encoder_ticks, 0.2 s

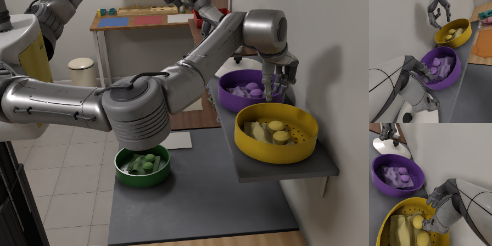R joints 84 53 -62 88 90 -64 9, 763 -145 473, 0 0 -100, 72 70 0, 38, tips 14 24 134, 26 78 135, 7 78 135, -11 44 71. L joints 115 70 -108 114 97 -37 27, 661 177 474, 0 0 -100, -77 63 0, 51, tips 13 -18 134, 26 -85 135, 7 -85 135, -11 -43 71. Torso joints 859. Base. Camera 465 -963 919, 6 84 -54, 100 -9 -3
3008,2654,1338,3044,3068,1325,2152,38,14,24,134,26,78,135,7,78,135,-11,44,71,3356,2842,816,3340,3151,1628,2357,51,13,-18,134,26,-85,135,7,-85,135,-11,-43,71,859,0,0,2048

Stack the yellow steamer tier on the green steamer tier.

2996,2663,1370,2990,3152,1298,1983,37,14,24,134,26,78,135,7,77,135,-11,44,72,3350,2779,838,3306,3175,1634,2336,46,13,-20,134,26,-83,135,7,-83,135,-11,-43,69,859,0,0,2048
